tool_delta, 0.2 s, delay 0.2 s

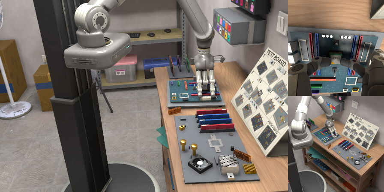R 259 674 1385, 0 100 -5, -5 -5 -100, 22, tips 0 -25 158, 30 112 167, 0 21 160, -30 112 167. Base. Camera 717, -3 46 89, 100 7 0

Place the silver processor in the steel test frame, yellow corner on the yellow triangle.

R501499508500500499497t500501500i500501499m500498499r500502499 B500500500
